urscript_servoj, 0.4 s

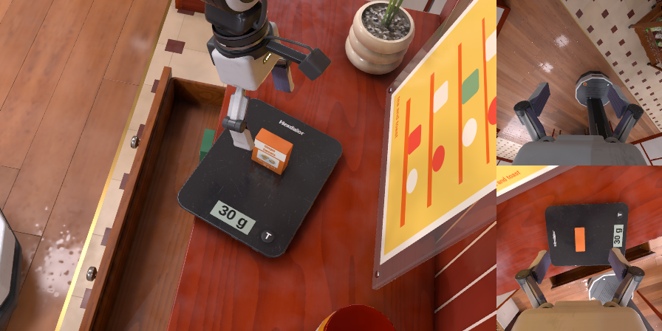R joints 127 27 77 -47 -41 76, 646 -531 1019, 15 -31 -94, -90 -43 0, 96. L joints 125 0 68 0 -56 0, 680 247 1051, 0 0 -100, 0 -100 0, 96. Torso joints 719. Camera 327 -845 1658, 35 36 -87, 82 -57 9
servoj([2.2217, 0.4667, 1.3417, -0.8204, -0.7074, 1.3185]) # right
rq_move(0) # right
servoj([2.1740, 0.0000, 1.1848, -0.0006, -0.9853, 0.0002]) # left
rq_move(0) # left
set_torso([0.719])

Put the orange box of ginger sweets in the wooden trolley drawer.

servoj([2.1891, 0.4669, 1.3178, -0.8188, -0.7024, 1.3211]) # right
rq_move(106) # right
servoj([2.1729, -0.0005, 1.1824, -0.0006, -0.9868, 0.0006]) # left
